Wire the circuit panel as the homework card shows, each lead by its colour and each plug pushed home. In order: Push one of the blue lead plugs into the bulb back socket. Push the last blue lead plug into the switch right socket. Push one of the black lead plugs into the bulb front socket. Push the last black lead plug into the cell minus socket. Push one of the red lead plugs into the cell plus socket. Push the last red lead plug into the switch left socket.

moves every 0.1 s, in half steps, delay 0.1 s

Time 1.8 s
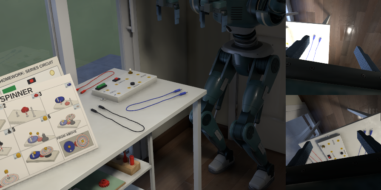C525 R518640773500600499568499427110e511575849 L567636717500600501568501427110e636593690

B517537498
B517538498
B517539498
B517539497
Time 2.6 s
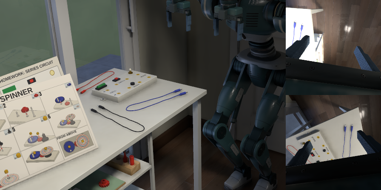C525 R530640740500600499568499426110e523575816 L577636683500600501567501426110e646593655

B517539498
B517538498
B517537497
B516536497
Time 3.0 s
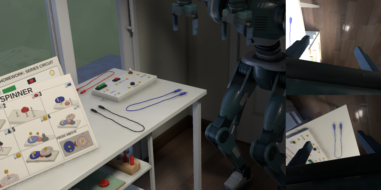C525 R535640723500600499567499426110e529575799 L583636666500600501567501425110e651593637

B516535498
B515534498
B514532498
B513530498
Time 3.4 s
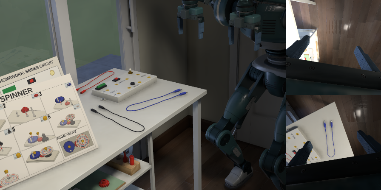C525 R540640707500600499566499425110e535575783 L587636650500600501566501425110e655593621

B513528499
B512526499
B511524499
B510522498
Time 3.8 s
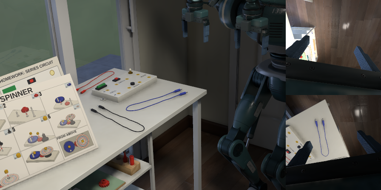C525 R544640695500600499566499425110e539575771 L591636638500600501566501425110e659593608

B509520498
B507518499
B506515500
B505512500
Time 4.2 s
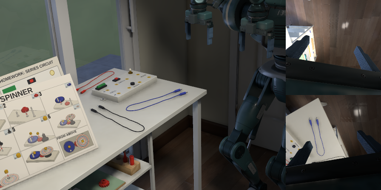C525 R547640687500600499566499425110e542575762 L593636629500600501565501424110e661593599

B504509499
B503506499
B502503500
B502501500
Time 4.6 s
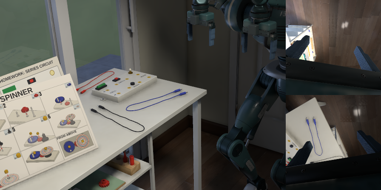C525 R548640683500600499566499425110e544575758 L594636625499600501565501424110e663593594

B508502499
B519503499
B531505499
B541507498
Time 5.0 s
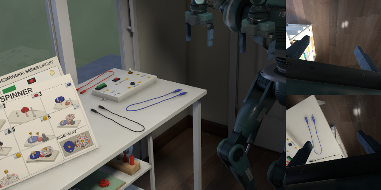C525 R545640680500600499566499425110e541575755 L591636622499600500565501424110e660593591

B550509497
B557510497
B561510498
B564511497
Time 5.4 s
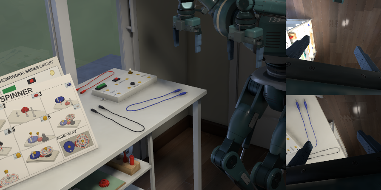C525 R530640662500600499565499424110e528575739 L576636604499600501564501424110e646593575

B565511497
B564511497
B560510497
B555509497
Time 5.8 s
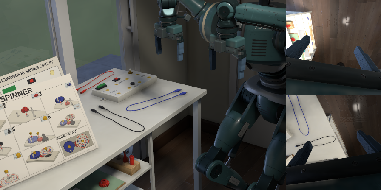C525 R511640641500600499564499423110e510575718 L556636583500600501564501423110e626593553

B547508498
B539506498
B529505498
B518503499
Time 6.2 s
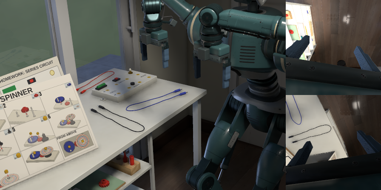C525 R498640627500600499564499423110e496575702 L543636568500600501563501423110e611593536

B507501500
hold
hold
hold
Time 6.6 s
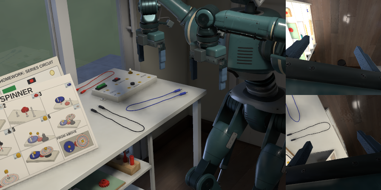C525 R496640625500600499564499423110e493575699 L541636566500600501563501422110e608593532

hold
hold
R500508500e500510500 L500508500e500510500
R500524500e500524500 L500524500e500524500
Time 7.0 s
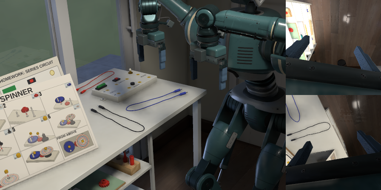C525 R496640625500600499564499423110e493575699 L541636566500600501563501422110e608593533

R500540500e500538500 L500540500e500538500
R500550500e498544500 L500550500e500546498
R500552500e498544498 L500552500e500546498
R500544500e500542500 L500544500e500542500
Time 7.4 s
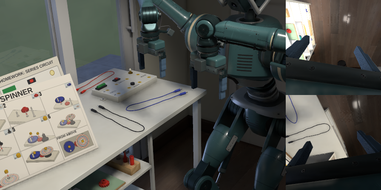C525 R496650625500600499564499423110e493582699 L541646566500600501563501423110e608600532

R500542500e500542500 L500542500e500542500
R500540500e500542500 L500540500e500542500
R500534500e502540502 L500534500e500538502
R500518500e504528502 L500518500e500526502
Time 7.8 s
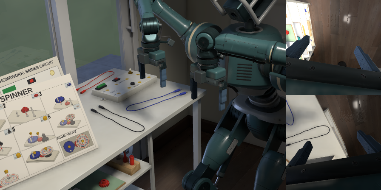C525 R496659625500600499564499423110e493592699 L541655566500600501563501423110e608610532

hold
R500498500
hold
hold
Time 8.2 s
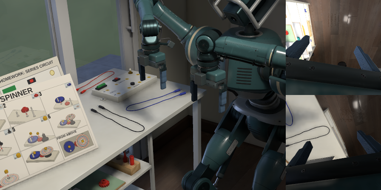C525 R496660625500600499564499423110e494595699 L541656566499600501563501422110e608613532

R497500514504500498500e489512509
R494498532508500499500e483524519
R486498559514502497500
R482496581519504493500
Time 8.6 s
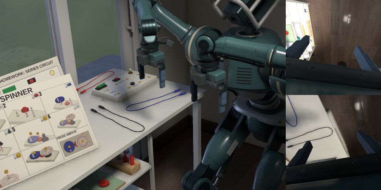C525 R495660630501600503564502423110e492598701 L541656566500600501563501423110e608613532

R483494603525504490500
R488498619529504488495
R495504624529504484500
R503510625529506482488
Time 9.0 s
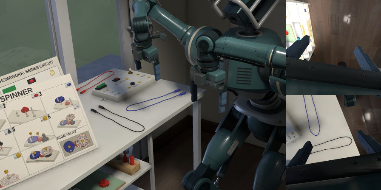C525 R492659653509597521562511422110e492602713 L541656566500600501563501423110e608613532

R514518623528506478500e521524568
R524526620526506476480e536508565
R532534614524508474500e540506559
R539542607522510471488e540506553
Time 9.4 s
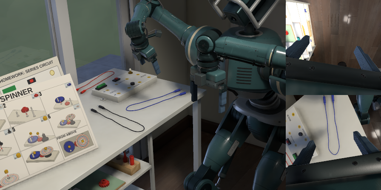C525 R495664679527589538561515422090e496608729 L541656566499600501563501423110e608613532

R547550599518510467500e543496541
R554558592516510467494e542480527
R556564584512510467500e529494522
R559568576508512466496e516512523
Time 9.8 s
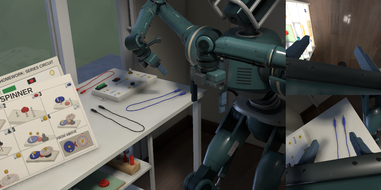C525 R506676700549574546559511420075e505608738 L541656566500600501563501423110e608613532

R556566562506510468500e503520516
R547556549506508474500e493518508
R534542532503506480500e492514503
R523528520501504488500e494512502
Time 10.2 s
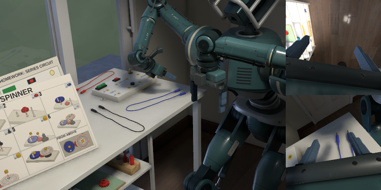C525 R517689712567559545554502416071e506611742 L541656566499600501563501422110e608613532

R509512509
R502502502
R500500500500500500500
hold
R500502500500500500490
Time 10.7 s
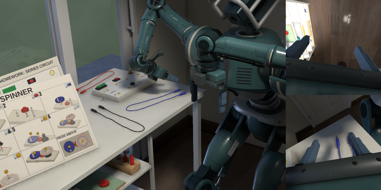C525 R519692714570556544553500415071e505613742 L541656566500600501563501423110e608613532

R504508502
R510518503500502500475
R516534505
R520546505500500500478
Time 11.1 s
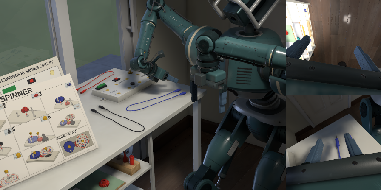C525 R520695714570556544553500415048e505614742 L541656566500600501563501423110e608613532

R518546505
R514542505500500500495
R508534503
R502526500
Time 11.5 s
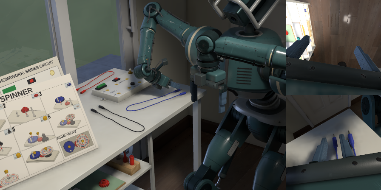C525 R524704715571556544553500415030e502620743 L541656566500600501563501422110e608613532

R500518500
R500512500
hold
hold
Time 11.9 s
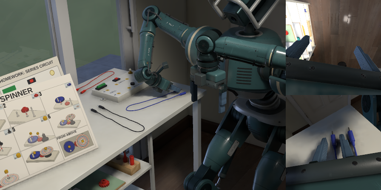C525 R524708715570556544553500415030e500625744 L541656566500600501563501423110e608613532

hold
R500506500
R500510500
hold
hold
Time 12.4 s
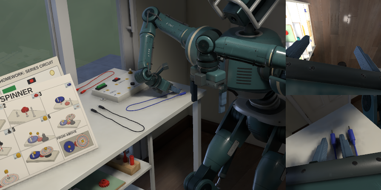C525 R524709715570556544553500415030e500626744 L541656566500600501563501423110e608613532

R500506500
R500510500
hold
hold
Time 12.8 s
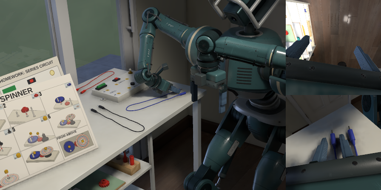C525 R524709715571555544553500415029e500627744 L541656566499600501563501423110e608613532

R504506502
R506502504
R508504505
R506506504
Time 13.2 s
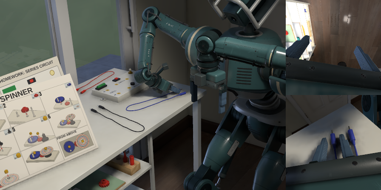C525 R524709716571556544553500415030e500626744 L541657566500600501563501423110e608613532

R506508502
hold
hold
R506508502500500500471
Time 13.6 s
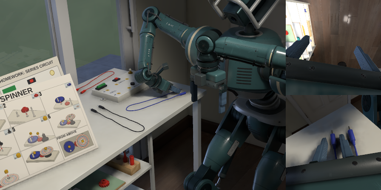C525 R524709716571556544553500415029e500626744 L541656566500600501563501423110e608613532

hold
R504506506502500502500
hold
hold
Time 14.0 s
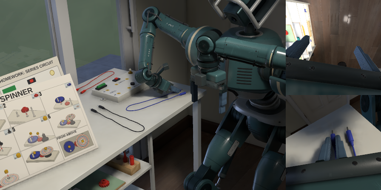C525 R525709715571556543552499415011e500626744 L541656566500600501563501423110e608613532

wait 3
R500498506
R500488506502500504500
R495466510507504511500
R485448515517510521500
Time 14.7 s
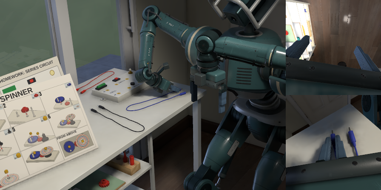C525 R525708716570556543552501415011e501623744 L540656566500600501563501422110e608613532

R472434528527520538500
R461428539536528553500e576374467
R453430549541538567500e600392479
R444436556543546577500e617444518
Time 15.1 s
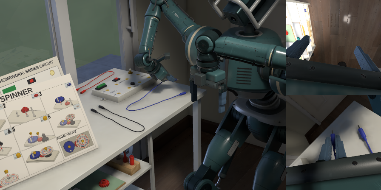C525 R519695722560566546536530411011e512601739 L541656566500600501563501422110e608613532

R442444560539550581500e621496554
R442454560535552581500e608534566
R442466560530556582500e592550560
R442478558524558584500e577550547
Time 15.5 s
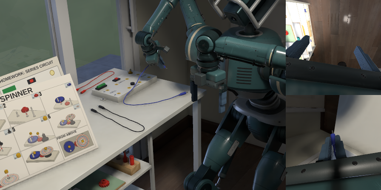C525 R507682734533580550475558422011e537597748 L541656566500600501563501422110e608613532

R440488558516558583500e565554541
R440498558510556583500e556562538
R442512556505550573500e542560533
R446526552502542560500e525544522
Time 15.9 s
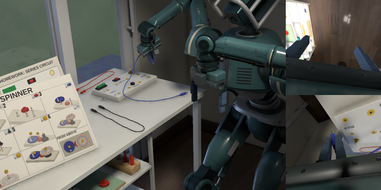C525 R494679747503585553417532454011e552609757 L541656566500600501563501422110e608613532

R455534545501528542500
R465536538500516524500
R476532524499506512500
R485522515
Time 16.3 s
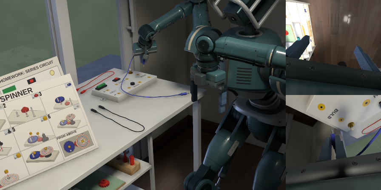C525 R484686757488583554403502476011e555616761 L541656566500600501563501423110e608613532

R493512508
hold
hold
hold
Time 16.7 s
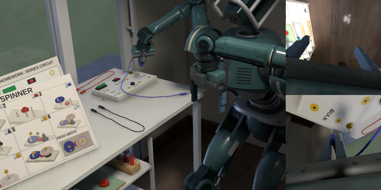C525 R482689760486583554403500476011e553617761 L541656566500600501563501423110e608613532

hold
hold
hold
R496504500
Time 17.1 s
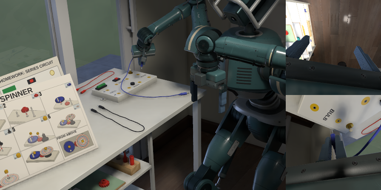C525 R482689760487583554403500476011e553617761 L541656566500600501563501423110e608613532

R490510499
R482520499
R476526498
R480522499
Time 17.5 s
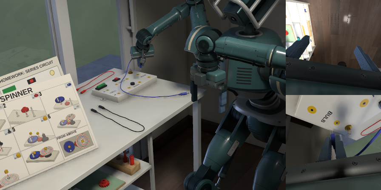C525 R480691759487583554403500476011e550618761 L541656566500600501563501422110e608613532

R486514499
R492506499
hold
hold
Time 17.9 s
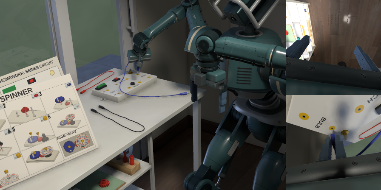C525 R477695759487583554403500476011e546619762 L541656566500600501563501422110e608613532

R500502500
R500506502
R500512502
R500514500e498510504
